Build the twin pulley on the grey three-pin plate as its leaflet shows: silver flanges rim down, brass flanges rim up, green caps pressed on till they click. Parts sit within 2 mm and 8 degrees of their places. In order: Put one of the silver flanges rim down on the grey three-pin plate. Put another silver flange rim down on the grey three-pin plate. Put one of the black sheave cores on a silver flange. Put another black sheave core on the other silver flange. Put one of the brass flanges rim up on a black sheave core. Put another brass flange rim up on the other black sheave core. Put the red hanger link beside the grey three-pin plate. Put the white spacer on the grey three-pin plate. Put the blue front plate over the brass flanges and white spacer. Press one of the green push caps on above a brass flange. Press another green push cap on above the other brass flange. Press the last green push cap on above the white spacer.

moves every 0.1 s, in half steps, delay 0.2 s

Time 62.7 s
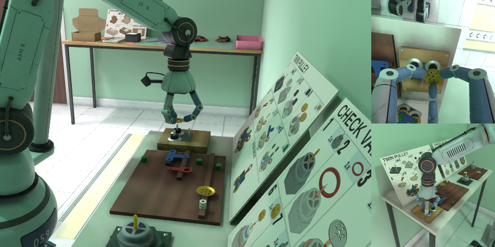C520 R496586489500600500553500585031t500476632i520511633m480511633e425488453

R500512500
R500512500
R500514500
R500516500
R500514500
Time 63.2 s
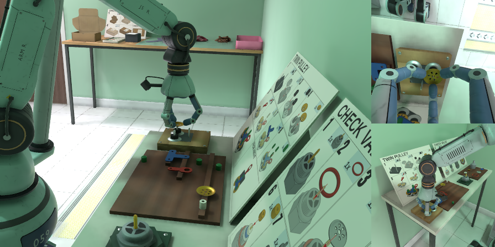C520 R496589489500600500553500585031t500476632i520511632m480512632e426489454

hold
hold
hold
Rt500502499i496498498
Rt500501499i498499499m502499499
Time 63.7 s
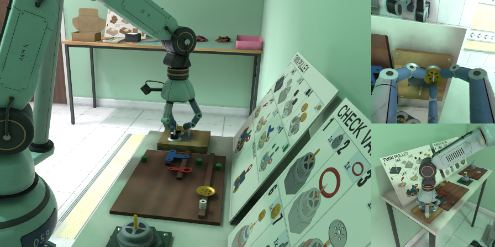C520 R496592489500600500553500585031t500476632i520511632m480511632e427489454

R500502500t500499500i501500500m499500500
Rt500497500i503502500m497502500
Rt500495500i504503500m495503500
Ri504503500
hold
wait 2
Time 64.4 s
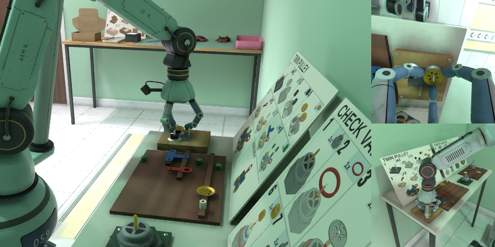C520 R496592489500600500553500585041t500471632i525514632m475514632e427489454

hold
R500498500
R500496500
R500492500
R501478498
R502462494
R506462465500504500500
R515474429500512500500
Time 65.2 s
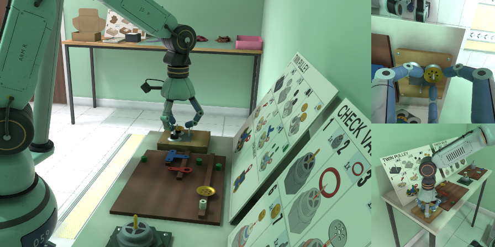C520 R496589489500600500553500585042t500471632i525514632m475514632e426489454

R520488405500518500500
R522496397500520500500
R521500394498522499500
R521500394497522500500
R521500394497522500500
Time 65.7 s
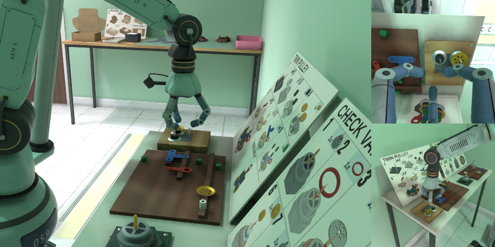C520 R500583470500600501562499579042t500471632i525515632m475514632e422487450

R522502392497522500500
R521502391498522499500
R521500394498520499500
R521500394497520500500
R522502392497522500500
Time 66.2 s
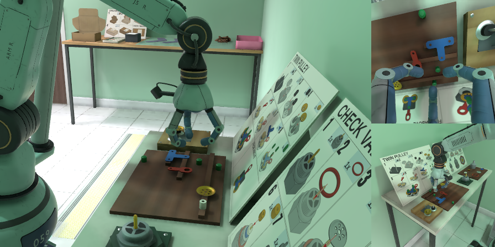C520 R506583442500600501577499564042t500471632i525515632m475514632e425488447

R521506401497522500500
R518512411498520499500
R514520441498514499500
R507526470498508499500
R502518494497504500500
